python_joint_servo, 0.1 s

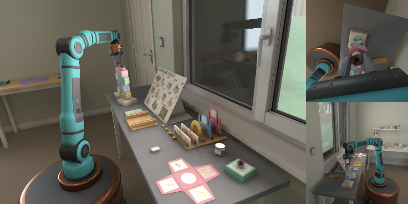R joints -43 9 82 0 89 119, 568 474 286, 0 0 -100, 97 24 0, 35. Base. Camera 1 -1142 553, 45 82 -35, 86 -50 -7
arm.servo_j([-0.752, 0.163, 1.428, -0.001, 1.547, 2.078])
arm.gripper.move(0.035)
base.move(0.000, 0.000, 0.000)

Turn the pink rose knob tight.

arm.servo_j([-0.752, 0.164, 1.427, -0.001, 1.549, 2.086])
arm.gripper.move(0.062)
